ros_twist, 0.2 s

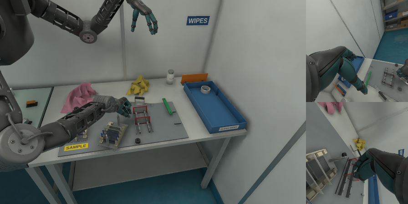R 461 -100 906, 52 -2 -85, 15 99 7, 5, tips 15 37 124, 24 57 126, 7 56 125, -10 40 65. L 567 96 1271, 1 -15 -99, -74 66 -10, 96, tips 15 12 123, 21 -106 124, 4 -106 125, -13 -107 122. Base. Camera 406 -808 1568, 20 75 -63, 98 -21 5

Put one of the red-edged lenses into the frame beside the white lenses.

right_twist: {linear: {x: 0.159, y: 0.047, z: -0.032}, angular: {x: -0.04, y: -0.16, z: 0.52}}
right_gripper: {position: 0.005}
right_thumb: {thumb_x: 0.000, thumb_y: 0.000, thumb_z: 0.000}
right_index: {index_x: 0.000, index_y: 0.000, index_z: 0.000}
right_middle: {middle_x: 0.000, middle_y: 0.000, middle_z: 0.000}
right_ring: {ring_x: 0.000, ring_y: 0.000, ring_z: 0.000}
left_twist: {linear: {x: 0.000, y: 0.000, z: 0.000}, angular: {x: 0.00, y: 0.00, z: 0.00}}
left_gripper: {position: 0.096}
left_thumb: {thumb_x: 0.000, thumb_y: 0.000, thumb_z: 0.000}
left_index: {index_x: 0.000, index_y: 0.000, index_z: 0.000}
left_middle: {middle_x: 0.000, middle_y: 0.000, middle_z: 0.000}
left_ring: {ring_x: 0.000, ring_y: 0.000, ring_z: 0.000}
cmd_vel: {linear: {x: 0.000, y: 0.000}, angular: {z: 0.00}}
